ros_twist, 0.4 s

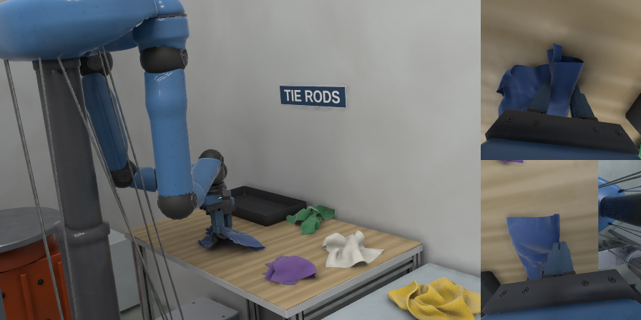R 307 -34 952, 0 0 -100, -100 1 0, 2. L 415 103 876, 0 0 -100, 100 -1 0, 38. Base. Camera -632 -1452 1544, 58 78 -22, 79 -61 -9

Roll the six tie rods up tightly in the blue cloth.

right_twist: {linear: {x: 0.000, y: 0.000, z: 0.000}, angular: {x: 0.00, y: 0.00, z: 0.00}}
right_gripper: {position: 0.004}
left_twist: {linear: {x: 0.000, y: 0.000, z: 0.000}, angular: {x: 0.00, y: 0.00, z: 0.00}}
left_gripper: {position: 0.033}
cmd_vel: {linear: {x: 0.000, y: 0.000}, angular: {z: 0.000}}
